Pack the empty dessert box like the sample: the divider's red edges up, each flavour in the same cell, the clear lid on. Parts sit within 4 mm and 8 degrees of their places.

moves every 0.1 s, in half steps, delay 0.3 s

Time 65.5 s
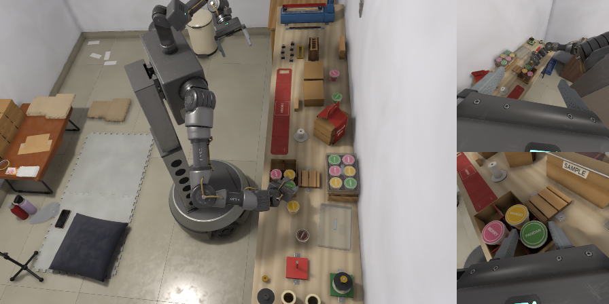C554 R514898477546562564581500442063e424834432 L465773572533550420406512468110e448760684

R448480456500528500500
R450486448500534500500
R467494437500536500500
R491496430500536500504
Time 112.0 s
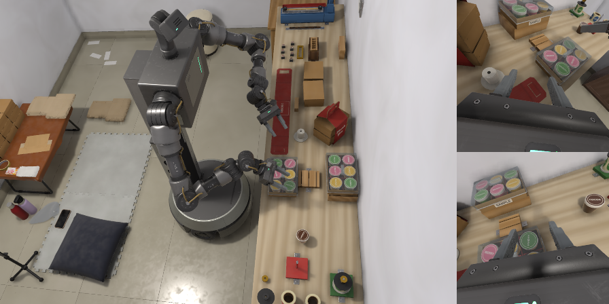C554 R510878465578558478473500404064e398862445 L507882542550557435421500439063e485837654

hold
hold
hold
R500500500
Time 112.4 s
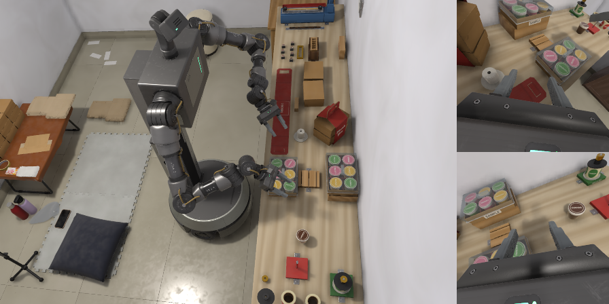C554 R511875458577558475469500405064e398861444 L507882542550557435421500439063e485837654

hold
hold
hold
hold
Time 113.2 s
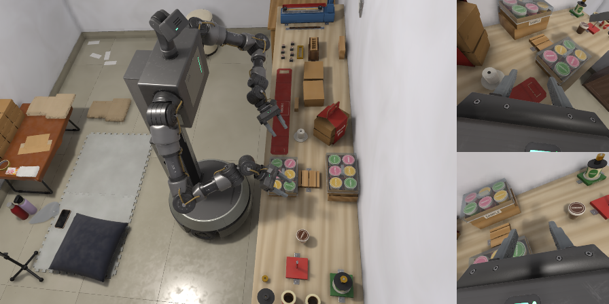C554 R511875458577558475469500405064e398861444 L507882542550557435421500439063e485837654

done
